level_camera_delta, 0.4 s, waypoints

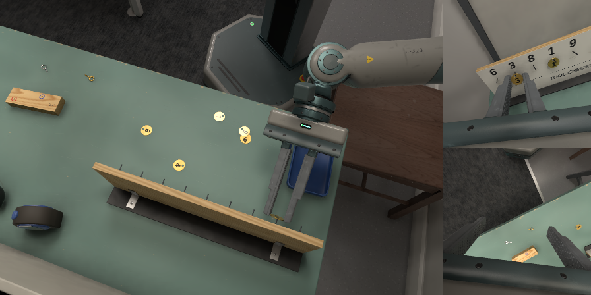R -287 400 548, 0 100 0, 58 0 -82, 128. L 103 530 102, -30 41 -86, -90 19 40, 24. Camera 620, 1 92 39, 100 -1 0

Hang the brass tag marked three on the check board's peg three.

R500500500500500500500 L497502491500500500498
